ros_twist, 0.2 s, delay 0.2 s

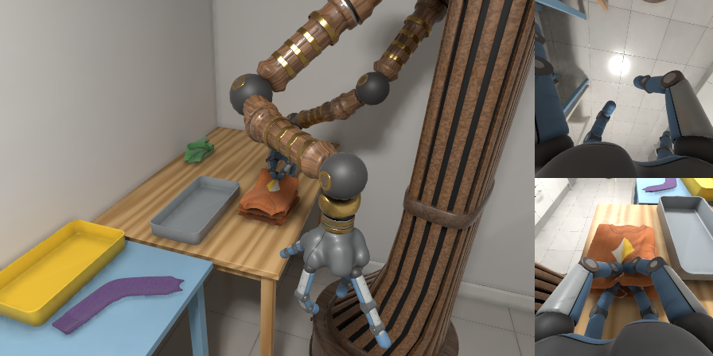R 450 187 886, -32 81 -50, 79 -7 -61, 11, tips 0 -16 176, 15 -3 175, -1 15 176, -13 1 175. L -73 698 994, 0 0 -100, -27 -96 0, 54, tips 0 37 179, 146 0 157, 0 -37 178, -142 0 161. Base. Camera -337 1236 1580, 55 -69 -47, -78 -63 2

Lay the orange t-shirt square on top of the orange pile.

right_twist: {linear: {x: 0.005, y: -0.005, z: -0.019}, angular: {x: 0.14, y: 0.03, z: -0.05}}
right_gripper: {position: 0.000}
right_thumb: {thumb_x: 0.000, thumb_y: 0.000, thumb_z: 0.000}
right_index: {index_x: 0.000, index_y: 0.000, index_z: 0.000}
right_middle: {middle_x: 0.000, middle_y: 0.000, middle_z: 0.000}
right_ring: {ring_x: 0.000, ring_y: 0.000, ring_z: 0.000}
left_twist: {linear: {x: 0.000, y: 0.000, z: 0.000}, angular: {x: 0.00, y: 0.00, z: 0.00}}
left_gripper: {position: 0.055}
left_thumb: {thumb_x: 0.000, thumb_y: 0.000, thumb_z: 0.000}
left_index: {index_x: 0.000, index_y: 0.000, index_z: 0.000}
left_middle: {middle_x: 0.000, middle_y: 0.000, middle_z: 0.000}
left_ring: {ring_x: 0.000, ring_y: 0.000, ring_z: 0.000}
cmd_vel: {linear: {x: 0.000, y: 0.000}, angular: {z: 0.00}}
